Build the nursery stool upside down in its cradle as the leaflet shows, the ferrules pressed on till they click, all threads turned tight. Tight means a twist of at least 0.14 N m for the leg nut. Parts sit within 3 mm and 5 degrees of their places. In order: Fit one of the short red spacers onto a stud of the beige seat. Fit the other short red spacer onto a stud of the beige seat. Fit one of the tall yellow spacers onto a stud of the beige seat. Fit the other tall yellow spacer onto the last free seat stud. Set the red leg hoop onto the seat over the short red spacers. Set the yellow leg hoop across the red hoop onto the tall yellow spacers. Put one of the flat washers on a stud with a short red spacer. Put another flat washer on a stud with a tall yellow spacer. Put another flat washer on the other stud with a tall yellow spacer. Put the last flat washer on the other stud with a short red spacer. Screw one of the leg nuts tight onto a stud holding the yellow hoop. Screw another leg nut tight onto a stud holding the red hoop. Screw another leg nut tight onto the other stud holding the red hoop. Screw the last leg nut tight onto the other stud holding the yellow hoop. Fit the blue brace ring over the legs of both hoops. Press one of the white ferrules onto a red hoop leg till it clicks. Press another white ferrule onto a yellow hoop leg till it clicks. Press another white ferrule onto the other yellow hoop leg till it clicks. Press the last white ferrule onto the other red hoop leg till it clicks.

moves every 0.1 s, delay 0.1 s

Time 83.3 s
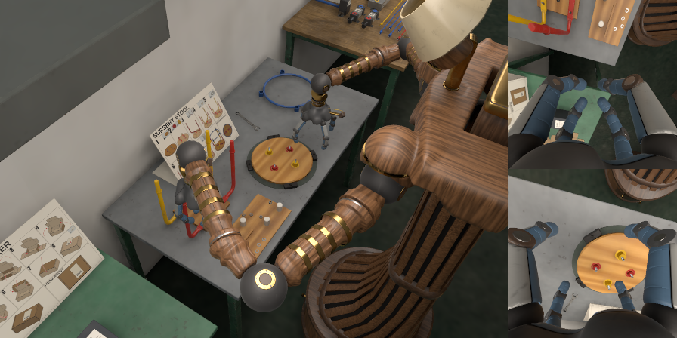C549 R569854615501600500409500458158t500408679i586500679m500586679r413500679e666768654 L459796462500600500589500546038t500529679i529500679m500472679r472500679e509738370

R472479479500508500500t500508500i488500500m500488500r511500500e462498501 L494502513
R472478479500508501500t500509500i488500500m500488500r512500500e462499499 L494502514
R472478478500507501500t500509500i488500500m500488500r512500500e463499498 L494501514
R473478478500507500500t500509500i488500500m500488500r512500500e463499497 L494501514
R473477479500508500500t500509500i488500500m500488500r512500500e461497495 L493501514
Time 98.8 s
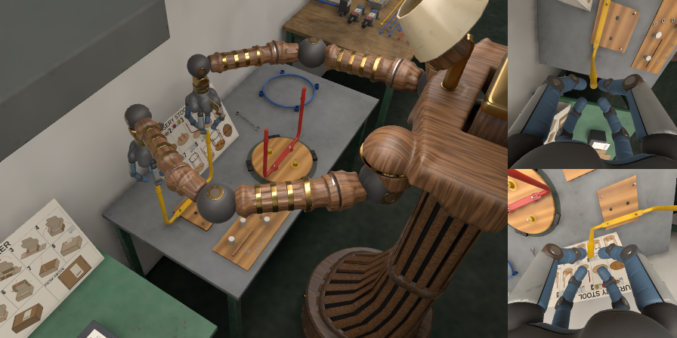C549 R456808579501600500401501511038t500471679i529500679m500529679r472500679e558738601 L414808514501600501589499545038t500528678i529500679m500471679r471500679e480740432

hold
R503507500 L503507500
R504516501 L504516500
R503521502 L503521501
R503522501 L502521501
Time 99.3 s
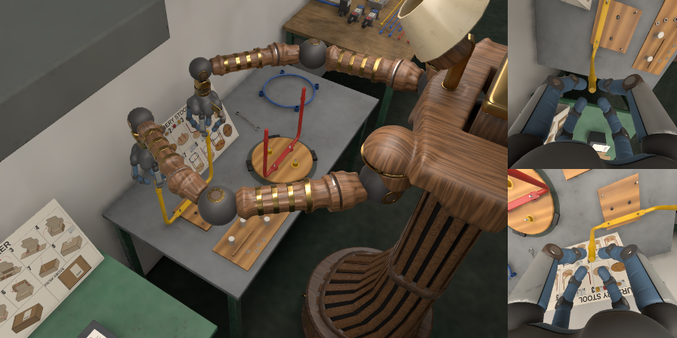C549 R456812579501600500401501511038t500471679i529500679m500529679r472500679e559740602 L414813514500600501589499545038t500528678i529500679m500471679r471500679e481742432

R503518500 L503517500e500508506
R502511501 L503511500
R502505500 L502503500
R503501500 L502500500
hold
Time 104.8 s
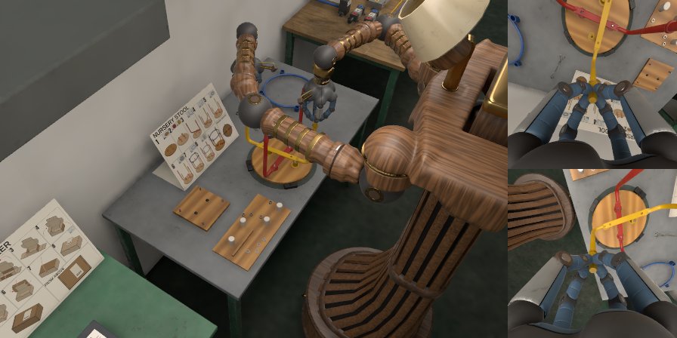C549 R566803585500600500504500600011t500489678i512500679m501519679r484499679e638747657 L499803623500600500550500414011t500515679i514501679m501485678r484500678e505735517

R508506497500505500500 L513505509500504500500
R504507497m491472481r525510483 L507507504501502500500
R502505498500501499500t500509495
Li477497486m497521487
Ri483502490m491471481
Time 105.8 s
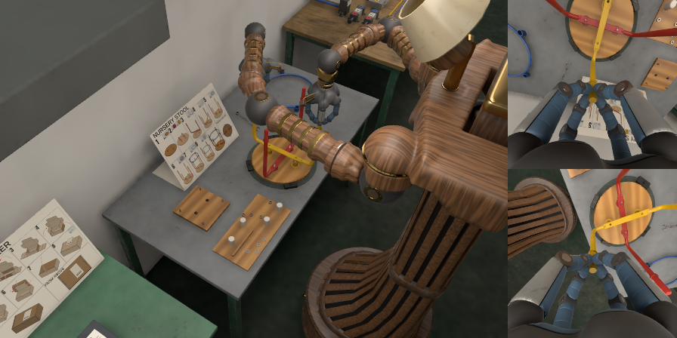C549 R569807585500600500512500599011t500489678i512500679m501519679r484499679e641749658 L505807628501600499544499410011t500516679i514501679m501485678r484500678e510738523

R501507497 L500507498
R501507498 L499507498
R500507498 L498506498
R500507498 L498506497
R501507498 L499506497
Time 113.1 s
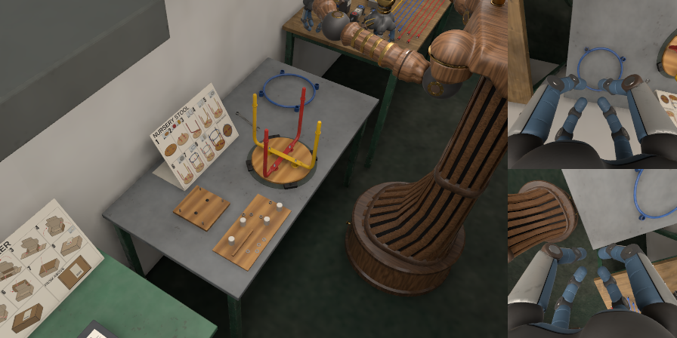C549 R641795694500600500513501599038t500471679i529500679m500529678r471500678e712736768 L577795739501600499543499410038t500528679i529500679m500471679r472500679e581732633

hold
hold
hold
hold
hold
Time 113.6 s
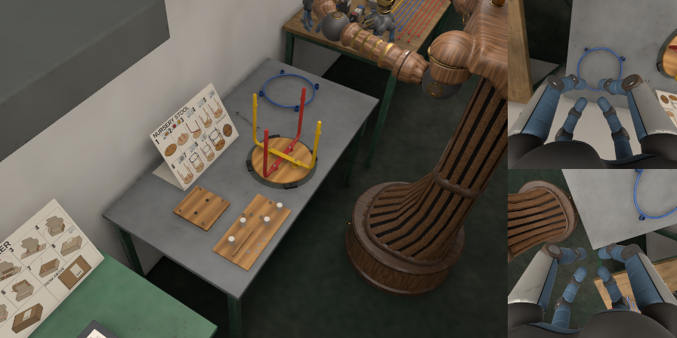C549 R641795694500600500513500599038t500471679i529500679m500529678r471500678e712736768 L577795738501600500543499410038t500528679i529500679m500471679r472500679e582732634

hold
hold
Lt500503501i504500501m500497501r495500502
Lt500521506i525500507m500479506r475500507
Lt500546507i569500504m500451507r431500504
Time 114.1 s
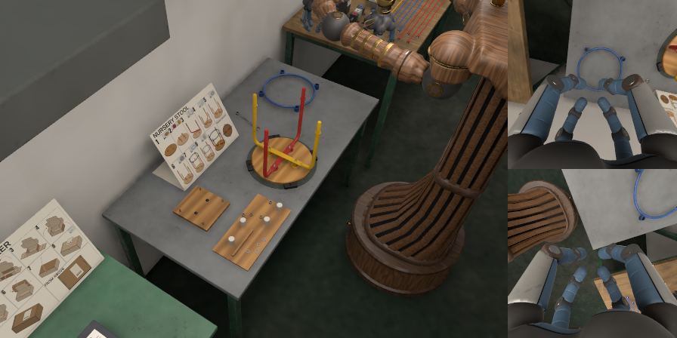C549 R641795694500600500513500599038t500471679i529500679m500529678r471500678e712736768 L576795738501600500543499410042t500531680i532500680m500469679r469500680e582732634

Lt500563501i590500490m500432500r409500490
L501499498t500558494i581500477m500441494r418500477
Lt500533493r452500478
Lt500515495i521500486r478500485
Li511500491
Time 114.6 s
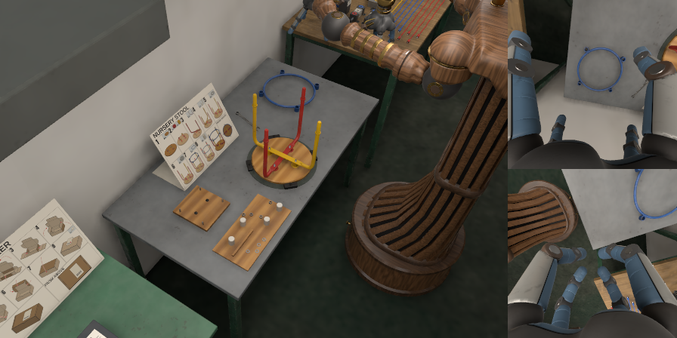C549 R641795694500600500513500599038t500471679i529500679m500529678r471500678e712736768 L577795738501600500543499410194t500607680i636500666m500393680r363500666e582732634

Li509500492r495500496
Lr495500496
R502499504t500499500i501500500m500501500 L499499493500499500500t500490501m500504500r492500493e498498498
R506499514 L496499482500497500500t500486501i501500499m500510500e488499487
R510500525 L492499469501494500500t500488500m500511499e477502475
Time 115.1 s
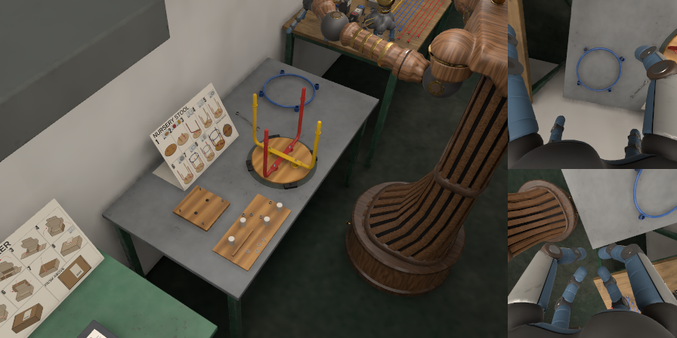C549 R641795696500600500513500599039t500471679i529500679m500529678r471500678e713735768 L576795736500600499545499410191t500604679i646500657m500394679r357500660e581731633

R513500537 L488502457500492500500t500493499m500510499r498500498e470506462
R514498544 L485502450500491500500t500495500m500511500e469506456
R516499547 L484501447500491500500t500496500m500512500e471506455
R517501547 L484503446499493499500t500495500m500512500e475507454
R516499548 L483500447500495499500t500493500m500511500e477503454
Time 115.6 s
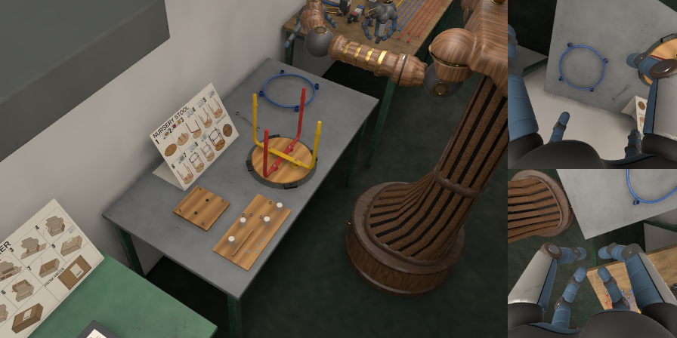C549 R649795719500600499513501599040t500470679i530500679m500530678r471500678e737738769 L569797712499600501558501418159t500591679i646500657m500413679r357500660e564733610

R516500548 L481500447499496499500t500492500m500512500e480503453
R516500548 L481499447499497499500t500492500m500512500e484503455
R516499548 L481499447499498499500t500492500m500512500e487505453
R516499547 L480499447t500492500m500512500e489503454
R515499547 L480498447499499499500t500492500m500512500
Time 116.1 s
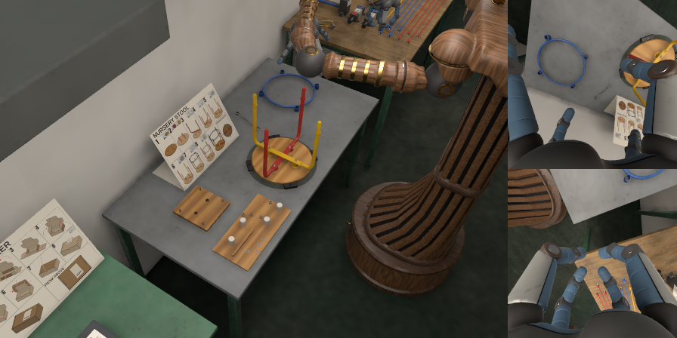C549 R658795747500600499513501599040t500470679i530500679m500530679r471500678e758740765 L558797683499600501562502422129t500579679i646500657m500431679r357500660e553735581

R515500547e514498495 L480497447t500492500m500512500
R514500542e511497496 L480497448t500491500m500512500
R511499532e506499498 L480498448t500489500m500512500
R508499520e502500499 L480498447t500488500m500512498e501502455
R503498508 L480497447t500488500m500512493e503498456
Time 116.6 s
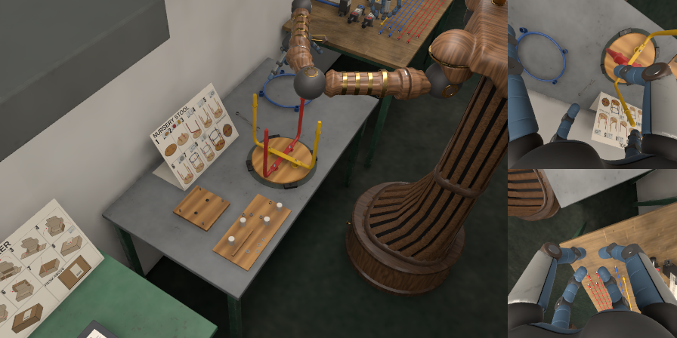C549 R665796769500600499513501599040t500470679i530500679m500530679r471500678e768740762 L547796655500600501563501422095t500564679i646500657m500449679r357500660e550736553

L480497448t500488500m500511490e506499456
R500500498 L481499448t500487499m500511486e507502458
L480497449t500487494m500512491e510499459
L481498449t500488489m500512495e511503461
L480496448t500490488m500511499e513501461
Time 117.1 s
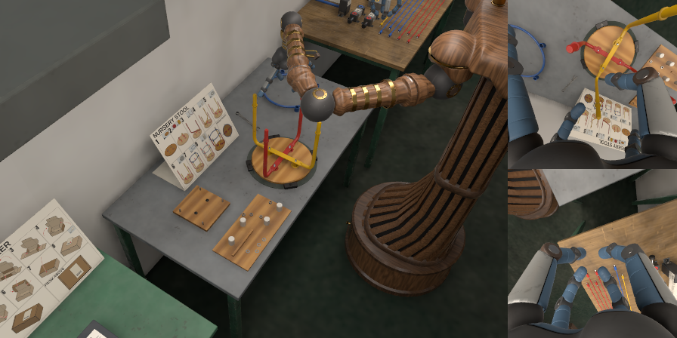C549 R665795771500600500513500599040t500470679i530500679m500530679r471500678e769740761 L536795627500600501563501422055t500543675i646500657m500468664r357500660e554736526

L481499448t500489490m500506499e514501463
L481499448499499500500t500490495m500506500e515501465
L481498448t500493498e516499466
L481498449t500495499e517500468
L482499449t500496499e517502471
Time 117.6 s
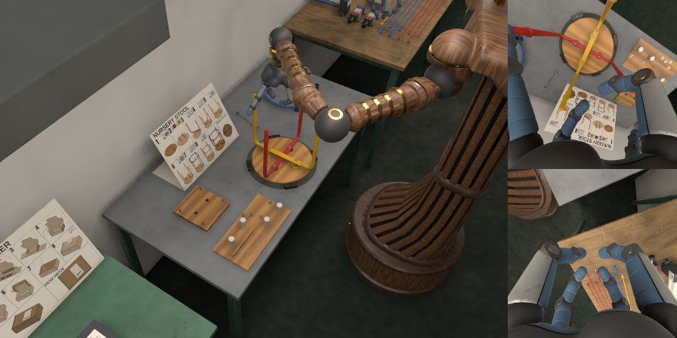C549 R665796770500600500513500599040t500470679i530500679m500530679r471500678e769739761 L525794598500600501563501423030t500528663i646500657m500479663r357500660e563736503

L483503449t500496500e518501472
L484508448t500499500m500501499e518505474
L485511449t500497498i497500503m500506496r499500499e518506476
L488517450t500499500i500500501m500500499r497500497e519510477
L490521452t500497499i498500502m500503498r499500499e519512479
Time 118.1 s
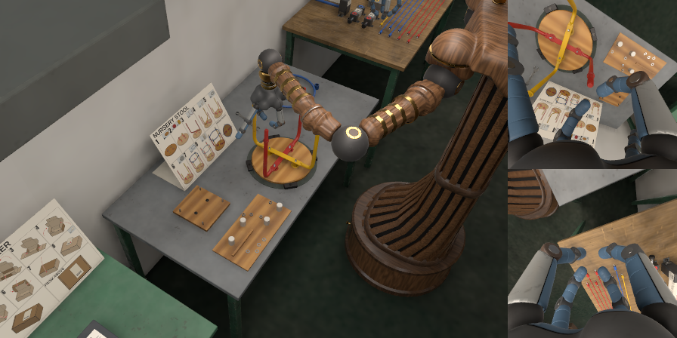C549 R665796770500600500513500599040t500470679i530500679m500530679r471500678e769739761 L516799570500600501563500423021t500523662i645500658m500482661r357500661e575739486

L492526454500499500500t500498501i501500499m500497502r496500496e519512480
L494531456t500499501i502500498r495500496
L497533459499499501500
L499537463499499501500r497500497
L501540466e518520488
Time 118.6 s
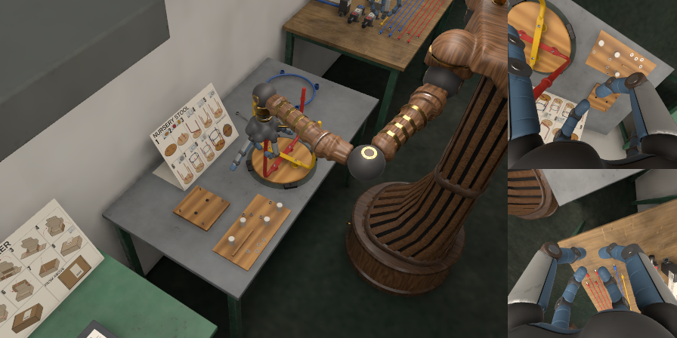C549 R665795770500600500513500599040t500470679i530500679m500530679r471500678e768739762 L512815545500600501564500423022t500521663i644500659m500480663r354500658e587747474

L503542467e518519489
L503542467500499500500e517520491
L503543468e516521493
L503543469500499501500e516521494
L503542468e516520495
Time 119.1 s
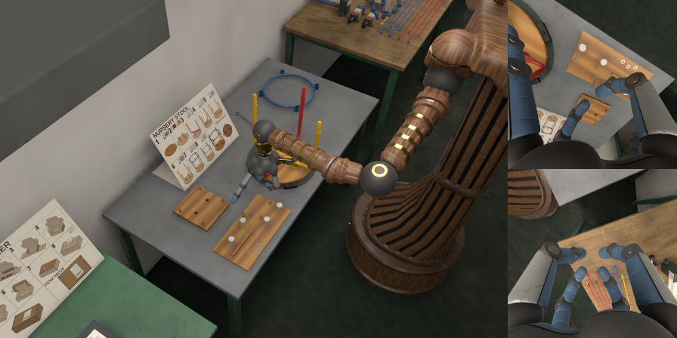C549 R665795770500600500513500599040t500470679i530500679m500530679r471500678e768739762 L513840527501600501565500424022t500521663i644500659m500480663r354500657e597759468

L503542468499499501500e514520497
L503543469e513519498
L503543469e512518499
L504543469500499501500
L503542470
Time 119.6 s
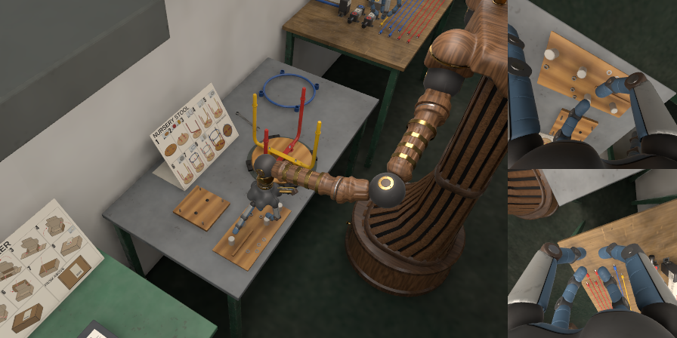C549 R665795770500600500513500599040t500470679i530500679m500530679r471500678e768739762 L514864509500600501566500425022t500521663i644500659m500480663r354500657e605770466

L503539474499499501500
L502532481
L502521490e499507504
L501508496
hold
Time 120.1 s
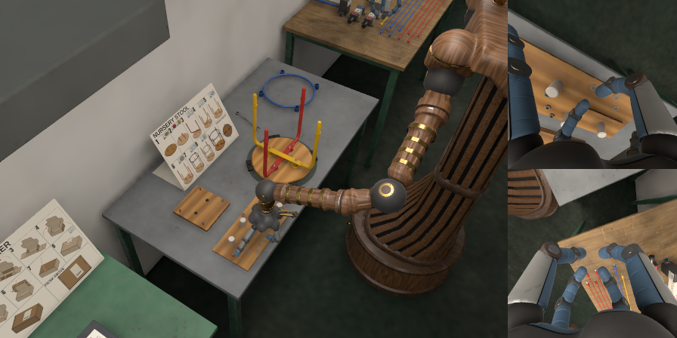C549 R665795770500600500513500599040t500470679i530500679m500530679r471500678e768739762 L515882499500600500567500426022t500521663i644500659m500480663r354500657e609779468

L501498500500500500500
hold
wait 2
L501499501
R501500501 L501499502
L501499502
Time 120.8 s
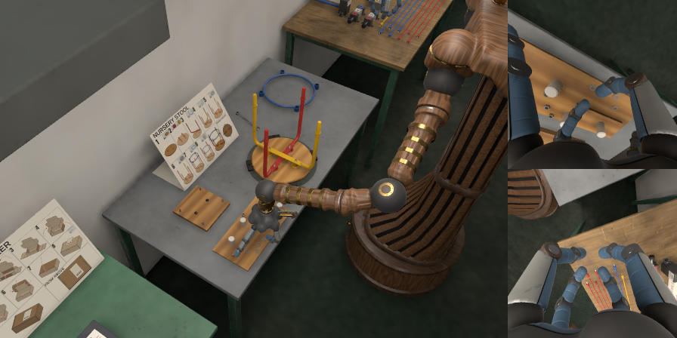C549 R665795770500600500513500599040t500470679i530500679m500530679r471500678e768739762 L514882499500600500567500426022t500521663i644500659m500480663r354500657e609778468

R502500501
hold
L501499500
hold
Le495494500
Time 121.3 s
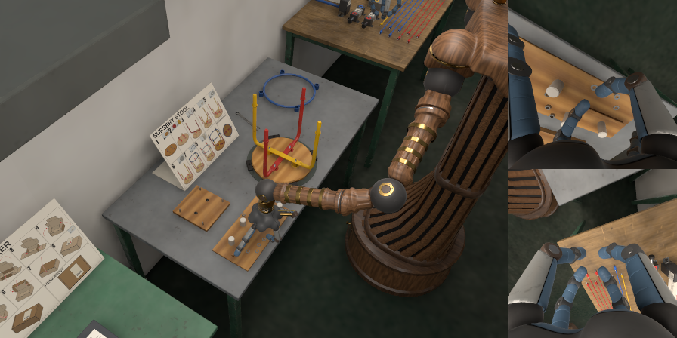C549 R665796771500600500513500599040t500470679i530500679m500530679r471500678e768739762 L514882499500600500567500426022t500521663i644500659m500480663r354500657e609778468

Le491485498
L501499500e488479497
Le487477498
Le487477499
Le488478500
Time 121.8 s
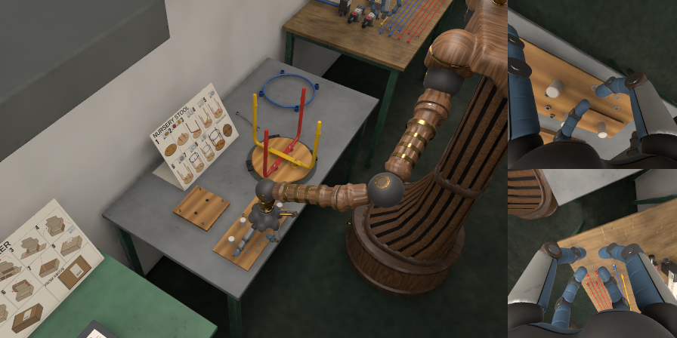C549 R665795771500600500513500599040t500470679i530500679m500530679r471500678e768740762 L514882500500600500567500426022t500521663i644500659m500480663r354500657e605770467

hold
hold
hold
hold
L500506498e495503504
L500513497e494507506
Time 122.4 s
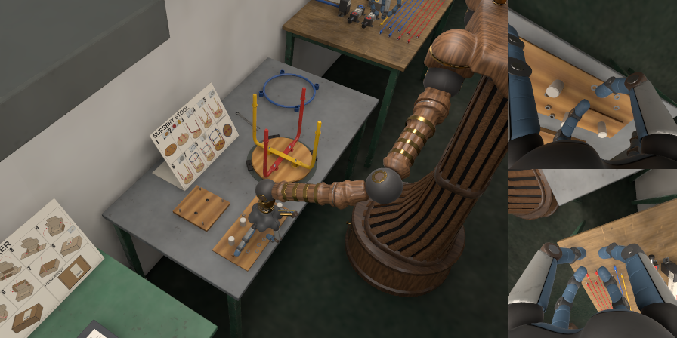C549 R665795771500600500513500599040t500470679i530500679m500530679r471500678e768739762 L514882499500600500567500426022t500521663i644500659m500480663r354500657e602764466

L500516498e496510506
L500516498e497510506
L501512499
L501507499
L501503500
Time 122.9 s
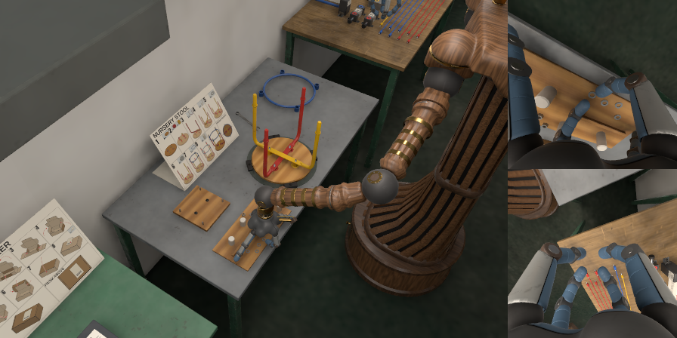C549 R665795771500600500513500599040t500470679i530500679m500530679r471500678e768739762 L514890498500600501567500426022t500521663i644500659m500480663r354500657e600768469

hold
Lm500499500
hold
Lt500498500i502500498m500502500
Lt500495500m500504500
hold
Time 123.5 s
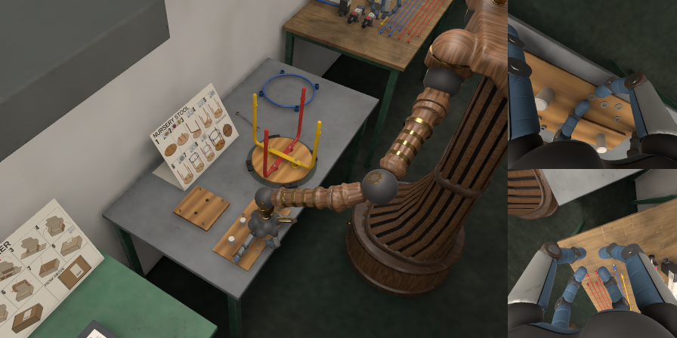C549 R665796771500600500513500599040t500470679i530500679m500530679r471500678e768739762 L514891498500600500567500426020t500520662i644500659m500480662r354500657e600769469

Lt500496501m500504501
Lt500496501m500504501
Lt500496501m500504501
Lt500495500m500505500
Lt500499499m500502499r501500501
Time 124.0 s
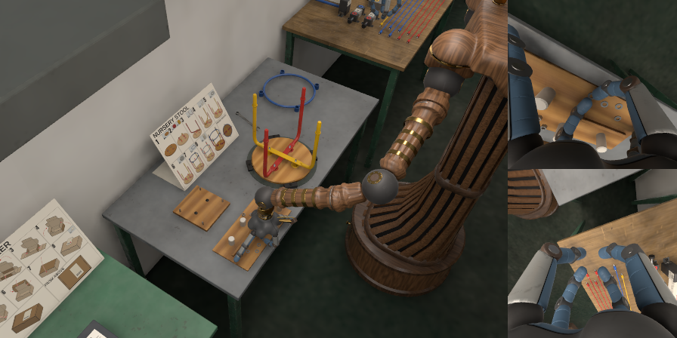C549 R665796771500600500513500599040t500470679i530500679m500530679r471500678e768739762 L514891498500600500567500426008t500513663i643500660m500486664r354500657e600769469

Lt500497497i500499500m500505496r505500504
Li496500504m500506495r507500506
L501500500i493500506m500505496r508500506
L501495500i493500506r508500506
L501486500i494500505r508500506
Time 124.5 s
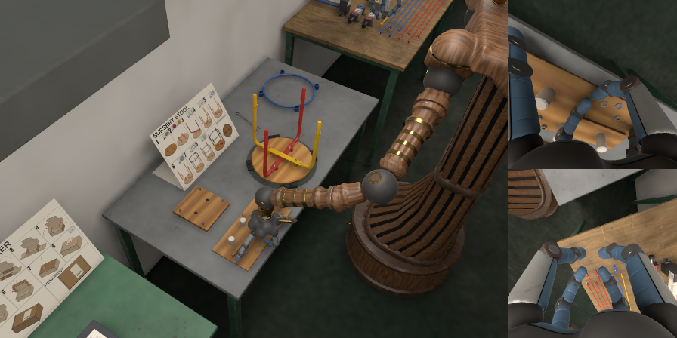C549 R665796771500600500513500599040t500470679i530500679m500530679r471500678e768739762 L514890498500600500567500426008t500513663i638500664m500486663r361500663e600769469

L502473501r508500505
L504463501i497500502r508500505e503477490
L506454503r508500505e504471488
L508448505500501500500i499500501r507500504e505469488
L509446506i498500501r506500504e508468488
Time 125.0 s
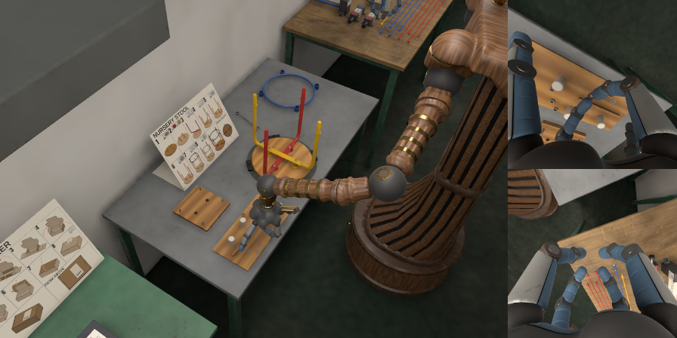C549 R665796771500600500513500599040t500470679i530500679m500530679r471500678e768740762 L516872499499600500567500425008t500513663i632500669m500486663r374500672e603759464

L510446506501502499500e507468490
L510446506e508470491
L510446507500502499500i497500502e507470493
L510447511i496500502r501500500e505467495
L509448517501502499500e501470498
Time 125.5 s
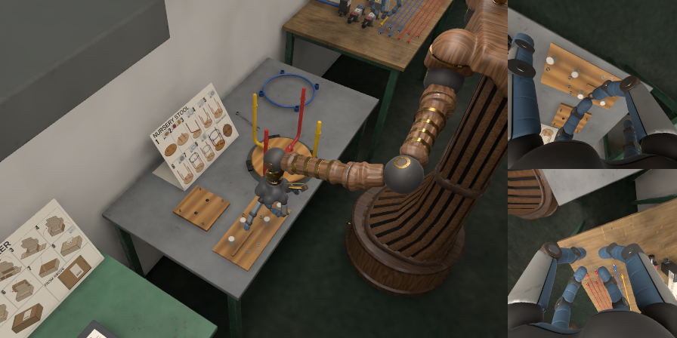C549 R665795771500600500513500599040t500470679i530500679m500530679r471500678e768739762 L521842503499600500564500423008t500513663i629500671m500486663r378500675e609741458

L509451524501503499500e497473502
L507454529500503499500i496500502e494474504
L506459536500503499500e488477508
L504463541501503499500e482480512
L504470545501503499500e478485515
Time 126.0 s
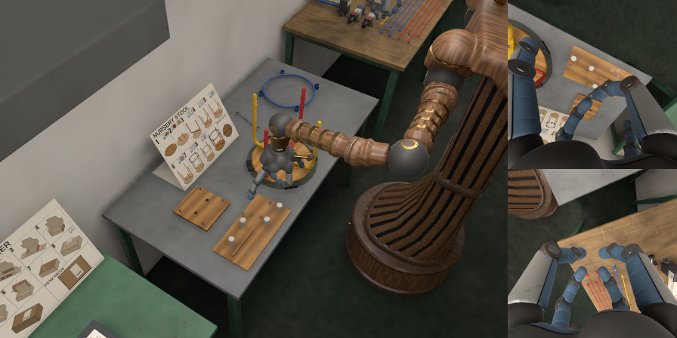C549 R665795771500600500513500599040t500470679i530500679m500530679r471500678e768739762 L524817519499600500560500420008t500513663i623500674m500486663r379500675e608725458

L503474548501503499500e476486517
L502478550500504500500
L501482551500504500500
L500484552501504500500
L501485552501504499500e468492529
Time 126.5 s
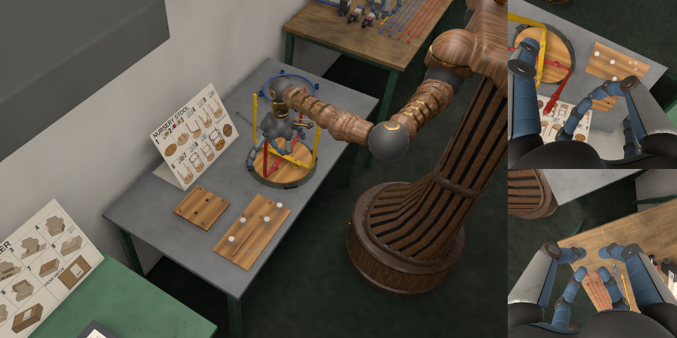C549 R665796771500600500513500599040t500470679i530500679m500530679r471500678e768739762 L525805547499600500555500417008t500513663i622500674m500486663r379500675e595718468

L501487552501504499500
L501490553500503500500
L504496553500503500500e469499534
L505503553501503500500e471501534
L507512550501503500500
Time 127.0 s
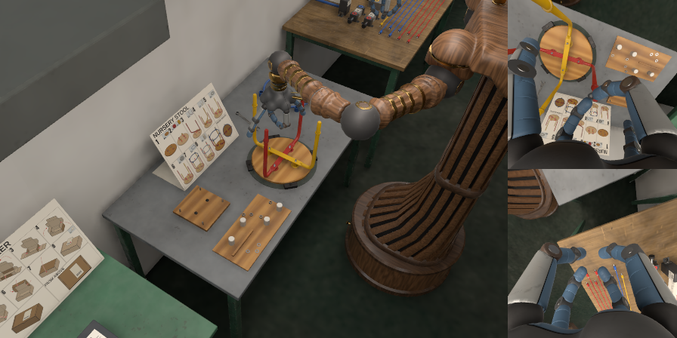C549 R665796771500600500513500599040t500470679i530500679m500530679r471500678e768739762 L526801576500600499550499413008t500513663i622500674m500486663r379500675e578715485

L509521546501503501500
L511530541501502501500
L513537535501502500500e480521529
L513542529e483523527
L514545523e487528521
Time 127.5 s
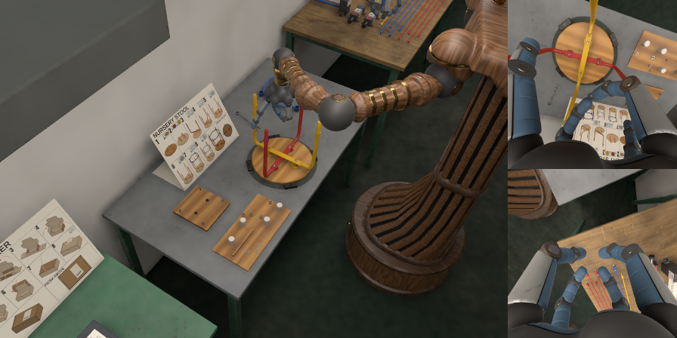C549 R665796771500600500513500599040t500470679i530500679m500530679r471500678e769739761 L531817600501600500546500411008t500513663i622500674m500486663r379500675e565723502

L514547519e489531520
L514548517e491530519
L514549517e492532520
L514548516e494533519
L514548516e495532520
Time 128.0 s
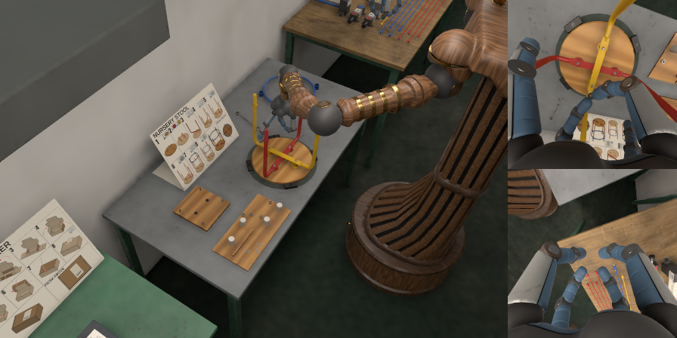C549 R665795771500600500513500599040t500470679i530500679m500530679r471500678e769740761 L538844611501600500546500411008t500513663i622500674m500486663r379500675e559739513

L514549517e496534522
L514547516e497533523
L512544514e499530521
L510536510
L506527506
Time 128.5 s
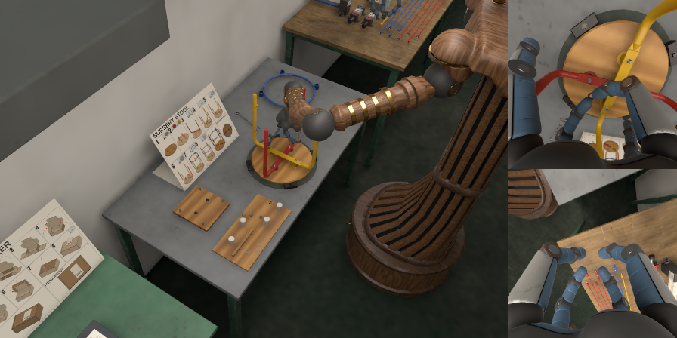C549 R665796771500600500513500599040t500470679i530500679m500530679r471500678e769739761 L545870620501600500546500411008t500513663i622500674m500486663r379500675e557756524

L503515502
hold
hold
hold
hold
hold
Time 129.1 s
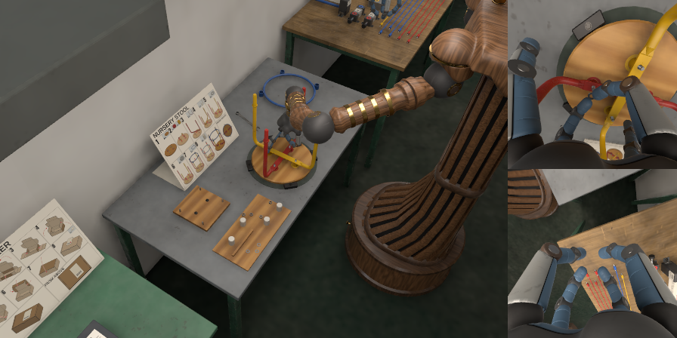C549 R665796771500600500513500599040t500470679i530500679m500530679r471500678e769739761 L546876622500600501546500411008t500513663i622500674m500486663r379500675e558762527

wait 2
L500507497
L500513496
L501513497
L500509498
L500508499
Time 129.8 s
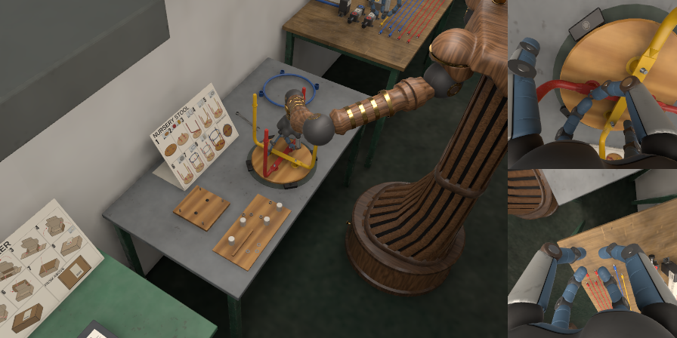C549 R665796771500600500513500599040t500470679i530500679m500530679r471500678e769739761 L546880621500600500546500411008t500513663i622500674m500486663r379500675e558764527

L500507499
L501504499
hold
hold
hold
